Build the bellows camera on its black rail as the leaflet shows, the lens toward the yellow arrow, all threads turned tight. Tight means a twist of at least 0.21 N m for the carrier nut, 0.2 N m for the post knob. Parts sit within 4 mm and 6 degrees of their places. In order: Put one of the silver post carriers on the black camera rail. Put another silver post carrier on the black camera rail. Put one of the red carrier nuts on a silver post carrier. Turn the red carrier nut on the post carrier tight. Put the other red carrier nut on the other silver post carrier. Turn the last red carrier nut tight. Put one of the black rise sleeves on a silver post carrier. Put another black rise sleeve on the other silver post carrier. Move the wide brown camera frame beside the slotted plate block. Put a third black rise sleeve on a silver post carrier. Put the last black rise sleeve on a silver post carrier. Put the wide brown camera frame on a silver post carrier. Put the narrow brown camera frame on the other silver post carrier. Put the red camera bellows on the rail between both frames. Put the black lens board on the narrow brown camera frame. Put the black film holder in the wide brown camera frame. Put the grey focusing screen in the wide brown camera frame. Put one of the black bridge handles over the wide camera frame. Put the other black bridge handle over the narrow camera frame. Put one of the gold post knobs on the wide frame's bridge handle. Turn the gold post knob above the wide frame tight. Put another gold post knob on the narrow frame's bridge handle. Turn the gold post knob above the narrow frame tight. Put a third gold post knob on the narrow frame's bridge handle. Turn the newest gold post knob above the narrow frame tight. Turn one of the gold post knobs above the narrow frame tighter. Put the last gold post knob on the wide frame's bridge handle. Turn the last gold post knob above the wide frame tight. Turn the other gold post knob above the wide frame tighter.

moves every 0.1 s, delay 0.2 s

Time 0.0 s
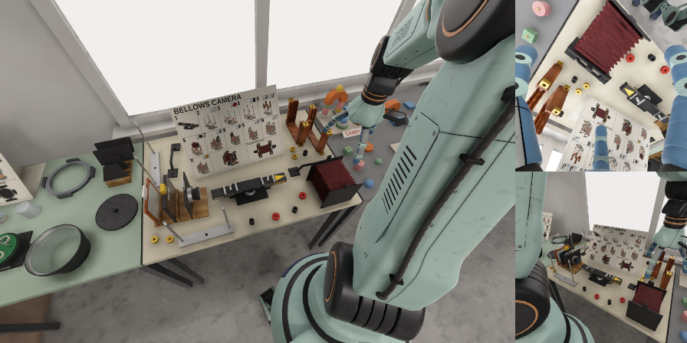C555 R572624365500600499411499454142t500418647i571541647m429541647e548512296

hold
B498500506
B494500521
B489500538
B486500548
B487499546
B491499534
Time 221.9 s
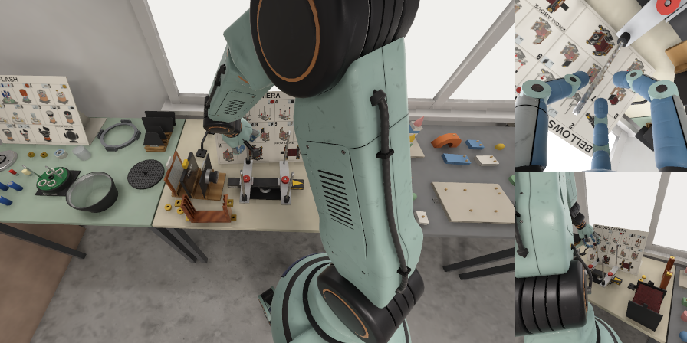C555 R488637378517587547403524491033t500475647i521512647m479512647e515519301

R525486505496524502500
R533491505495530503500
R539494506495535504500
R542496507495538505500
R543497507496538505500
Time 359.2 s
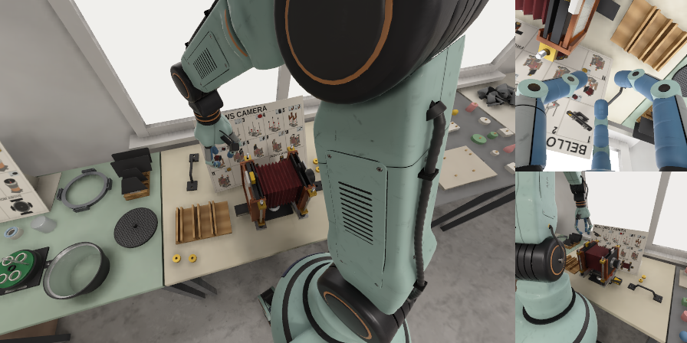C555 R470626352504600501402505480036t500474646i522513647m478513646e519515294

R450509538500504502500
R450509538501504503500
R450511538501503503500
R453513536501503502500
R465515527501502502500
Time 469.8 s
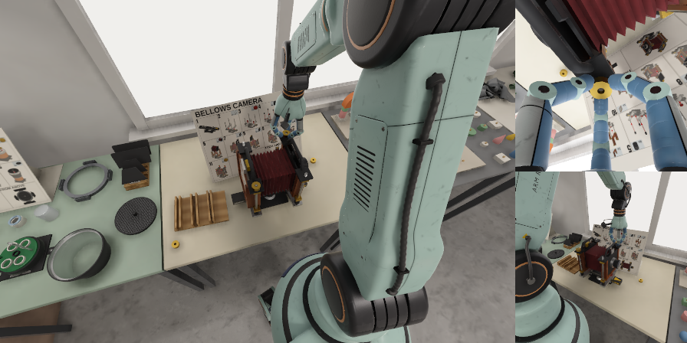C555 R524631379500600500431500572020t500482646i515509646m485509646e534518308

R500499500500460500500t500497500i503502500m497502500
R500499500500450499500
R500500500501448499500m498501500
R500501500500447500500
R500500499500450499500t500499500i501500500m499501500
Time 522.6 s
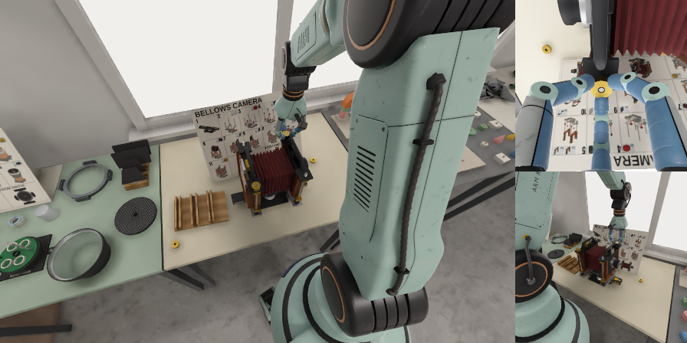C555 R523631379500600500406500534020t500483646i515509647m484510646e534518307

hold
R500499500500502500500
hold
hold
hold
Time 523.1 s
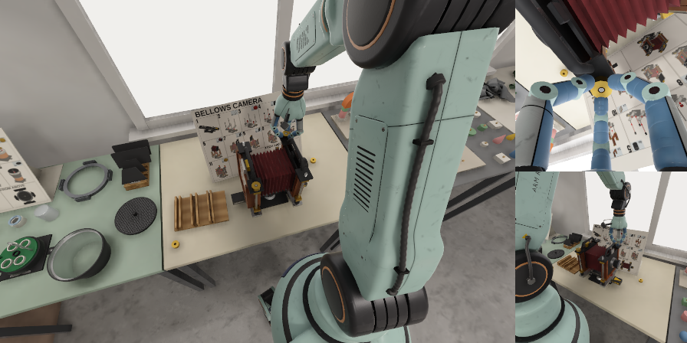C555 R523631379500600500430500572020t500483646i515509647m484509646e534518307

hold
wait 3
R499499500500504501500t500509496i489494494m510493495
Rt500502499i497499499m502498499
R500499500500483500500t500499500i501501500m499501500
R500499500500460499500t500497500i503502500m497502500
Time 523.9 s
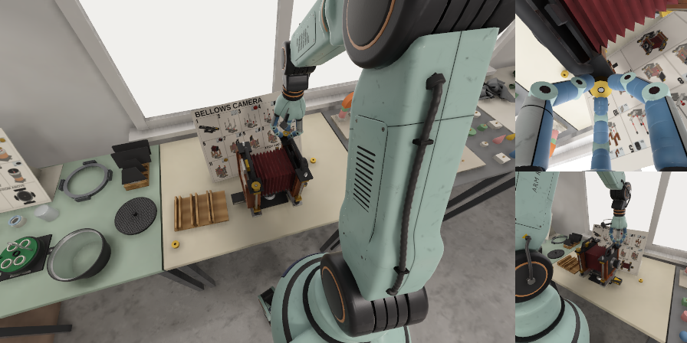C555 R523631379500600500432500574020t500482647i515509647m484509646e534518307

R500499500500450499500t500496500i504501500m497502500
R500500500500447500500m498501500
R500500500500447500500i502501500m500501500
R500500500501451499500
R500500500501470499500
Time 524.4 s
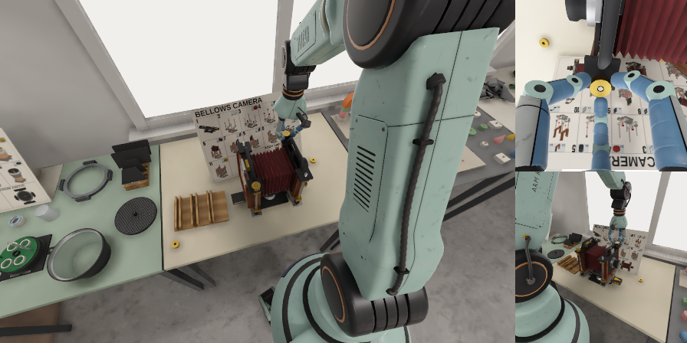C555 R523631379500600500400500494029t500478647i519511647m480511647e534518307

R500500499500490500500m499500500
hold
R500500500
R500500500500500500500
hold
R500500500500499500500t500505500i495497500m504497500
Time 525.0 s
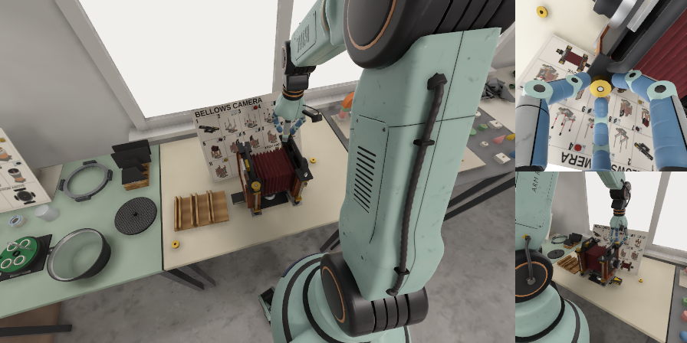C555 R523631379500600500405500468030t500477647i520512647m480512647e534518307

R500501500500496500500
R500501500500496500500t500506500i495497500m505498500
R500500500500500500500t500500499m505498500
R500500500500511500500t500503498i496497498m503498498
R499500500500529500500t500509496i490494494m509494495
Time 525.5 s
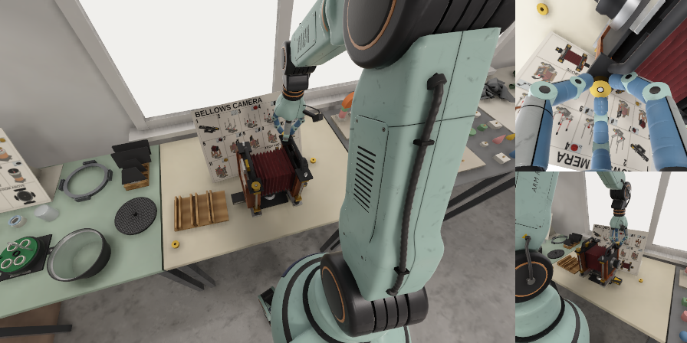C555 R523631379500600500407500464022t500481647i516510648m483510647e534518307

R500500500500544500500t500511495i486493492m511493493
R500500501500549501500t500511496m512492494
R500500501500551501500t500511495i485493492m513491492
R500500500500550501500t500513494i483492491m514490491
R500500500500542501500m515489491
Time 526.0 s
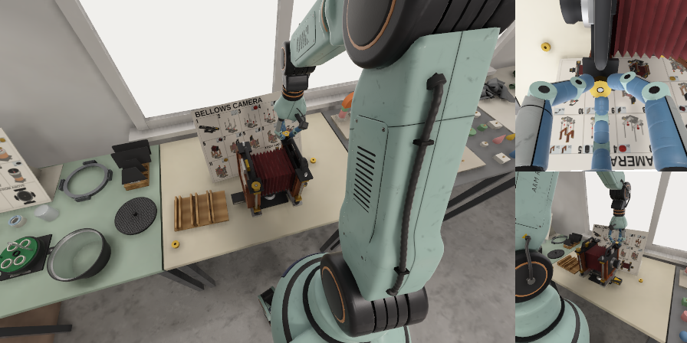C555 R523631379500600501405500530020t500482646i515508647m485510646e534518307

R500499500500523500500
Rt500511495i484493491m513489492
Rt500509497i487495494m510491495
Rt500509496i486495493m510490494
R501500500500501500500t500508497i489495495m509492495
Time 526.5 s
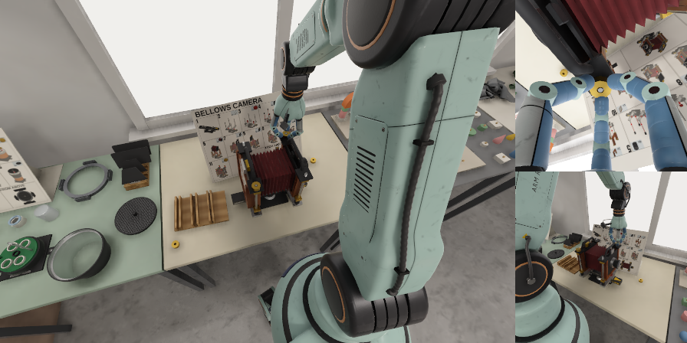C555 R523631379500600501430500571020t500482646i515508647m484510646e534518307

R501500500500504500500t500503498i496498498m503497498
Rt500499500i501500500m500501500
R500500500500483500500t500497500i503501500m498501500
R500500500500460500500t500496500i503502500m497501500
R500500500500450500500
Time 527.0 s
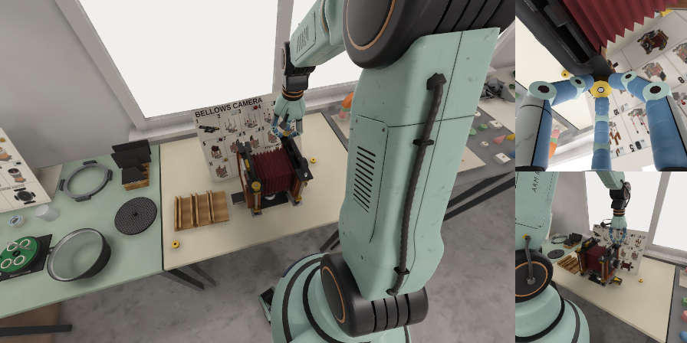C555 R523631379500600501430500571023t500481646i517509647m483511647e534518307

R500500500500447499500i502501500
R500500500500447499500i501501500
R500500500500451500500
R500500500500469500500m499500500
Rt500499500
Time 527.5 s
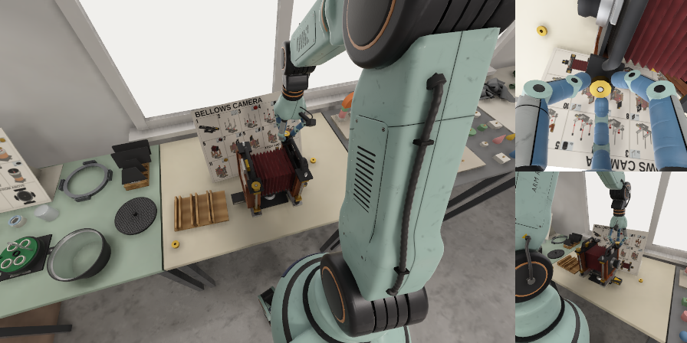C555 R523631379500600500401500485029t500478646i520511647m481512647e534518307

hold
R500500500500500500500
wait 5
R500501500
hold
hold
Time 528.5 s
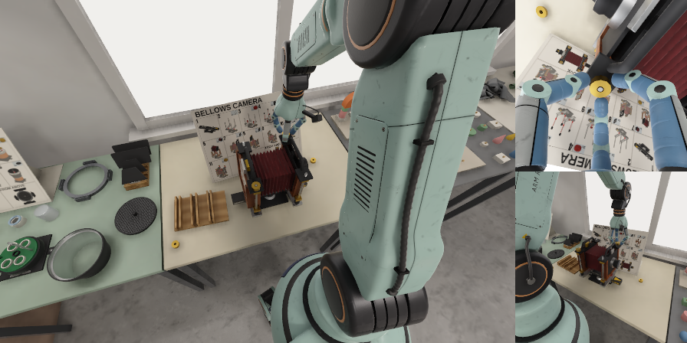C555 R523631379500600500405500468030t500477646i520511647m480512647e534518307

hold
R500499500500497500500t500505500i495497500m504497500
R500499500500495500500
R500500500500498500500t500505500i495497500m505497500
R500500500500506500500t500499500i494497500m502499500
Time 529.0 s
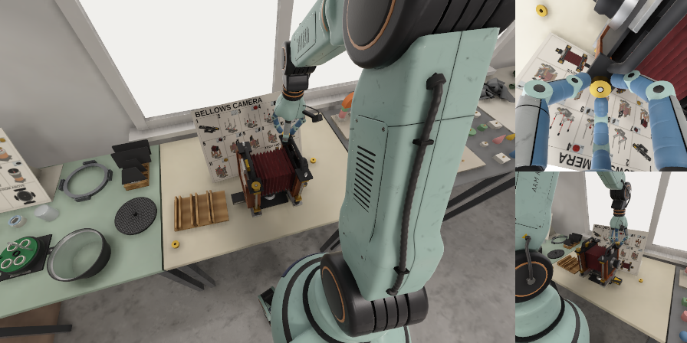C555 R523631379500600500406500465026t500479647i518510647m482510647e534518307

R500500500500524500500t500503499i495497498m505498498
R500500500500541500500t500509496i489494494m511494494
R500500501500548500500t500513494i484493490m515490491
R500500501500549501500t500513494i482494490m516487490
R500500501500550501500i482495490
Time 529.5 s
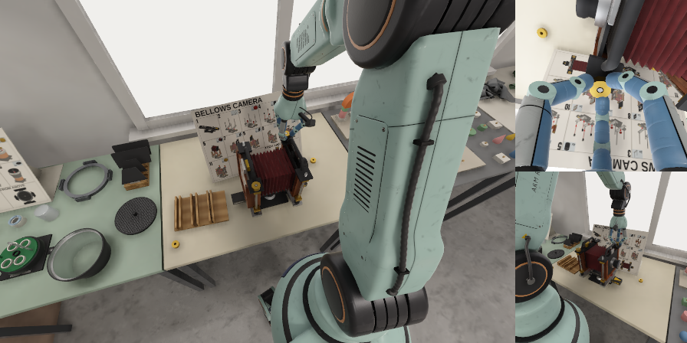C555 R523631379500600500401500516019t500482646i515505647m485511646e534518307

R500499500500547501500t500511495i482496491m514487491
R500499500500530500500m514486491
Rt500509496i484499492m511487492
Rt500508496i485500493m509487493
Rt500509496i483499492m511486492
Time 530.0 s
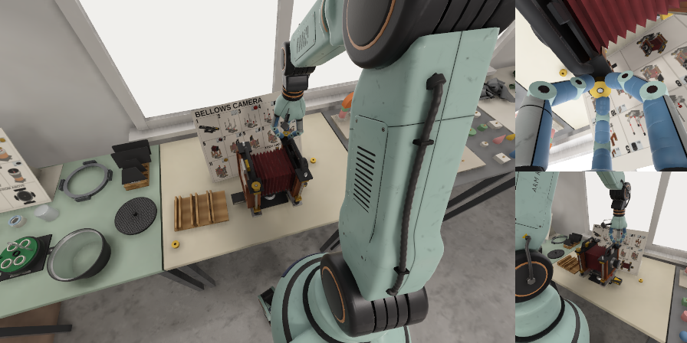C555 R523631379500600500430500571019t500482646i515505646m485511646e534518307

Rt500511495i481498491m513485491
hold
Rt500507497i488497494m510491494
R500499500500497500500t500502499i497500499m502498499
R500499500500494500500t500498500i501501500m499501500
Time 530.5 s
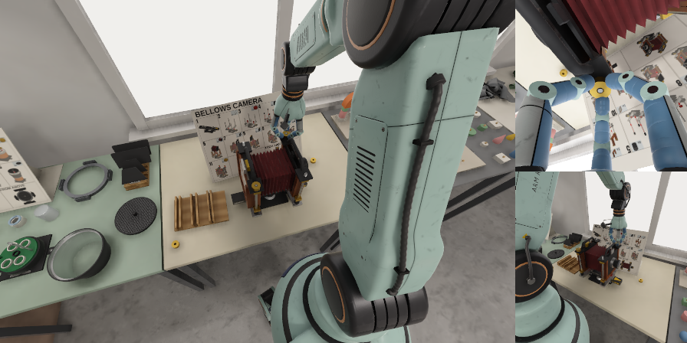C555 R523631379500600500430500571019t500483646i515506646m485511646e534518307

R500499500500493500500t500496500i503502500m497501500
R500500500500493500500t500494500i506504500m495502500
R500500500500493500500t500494500i506505500m495501500
R500500500500494500500t500497500i504504500
Ri501503500
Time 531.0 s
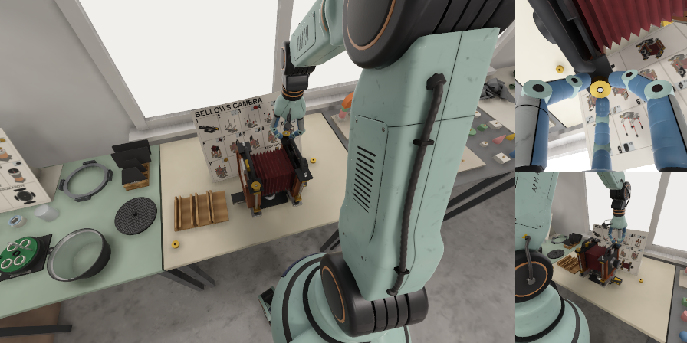C555 R523631379500600500421500561032t500476646i521510647m480513647e534518307

hold
Rt500500501
Rm500499500
hold
R500499500t500498500i502501500m498501500
R500493500
R501487500
R502487500
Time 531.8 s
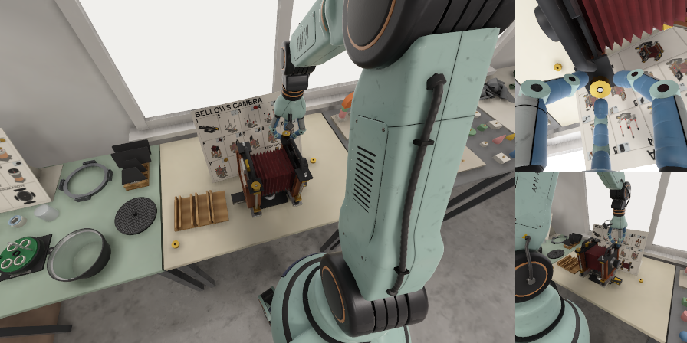C555 R523631379500600500420500559035t500474647i522513647m478513647e534518307

R504490501500501500500
R512491506500503500500
R520491510500505500500
R527497512500507500500
R530506514500508500500
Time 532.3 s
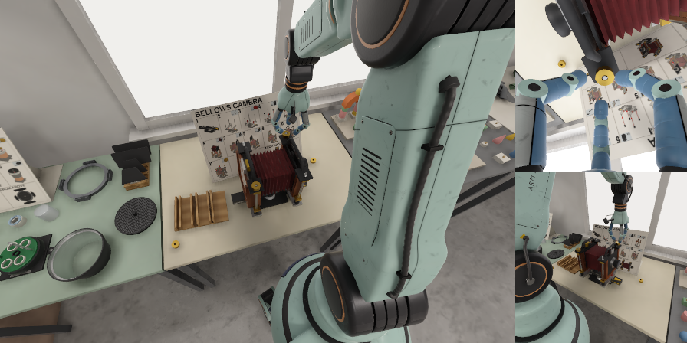C555 R526624380500600501421499561039t500473647i524513647m476514647e535516305

R531521515500508500500
R532536515500508500500
R529546515500507500500
R525552513500506499500
R522556511500506499500
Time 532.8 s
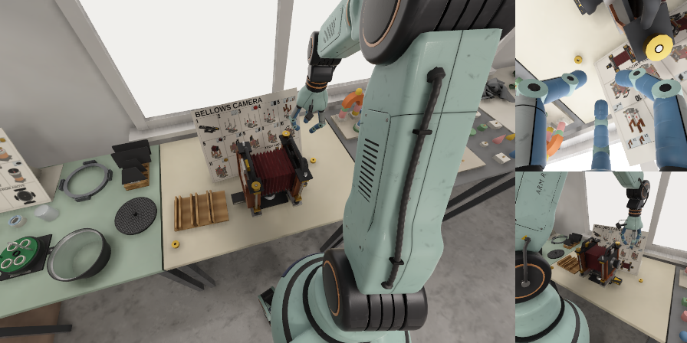C555 R542632387499600500430499572039t500473647i524513647m476514647e540521314

R520556510501505500500
R520556510501505500500
R520555509501505499500
R518550508501504499500
R514543507501504500500
